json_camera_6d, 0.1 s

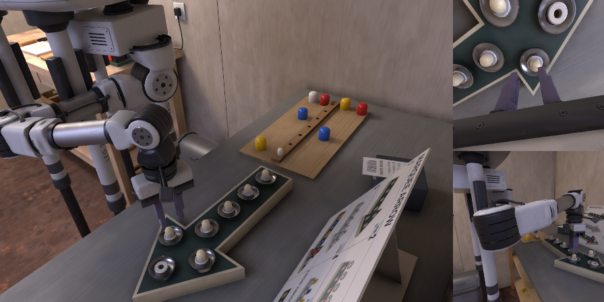R -119 142 697, 7 83 55, -86 33 -39, 30. Base. Camera 597, -7 -82 -56
{"arm": {"position": [-0.119, 0.142, 0.697], "rotation": [0.509, 0.447, -0.736, -0.858, 0.334, -0.390], "gripper": 0.030}, "base": [0.000, 0.000, 0.000]}

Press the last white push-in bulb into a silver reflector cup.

{"arm": {"position": [-0.087, 0.113, 0.715], "rotation": [0.509, 0.448, -0.735, -0.858, 0.337, -0.388], "gripper": 0.030}, "base": [0.000, 0.000, 0.000]}
